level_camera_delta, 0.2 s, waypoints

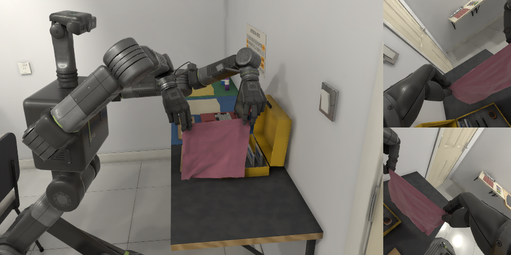R -44 454 1002, 13 99 4, 33 0 -95, 0, tips 16 44 124, 24 54 126, 5 46 125, -10 43 56, -22 42 51. L 166 456 1030, -7 100 -6, -8 6 100, 0, tips 13 -39 125, 23 -47 125, 2 -49 126, -10 -43 56, -22 -42 51. Base. Camera 713, -2 41 91, 100 5 0

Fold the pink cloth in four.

R490497498501499499500t501517493i497489496m500493496r500500500l501499501 L493493499500500498500t504479493i498508497m503511495r500500501l501501501 B460496468
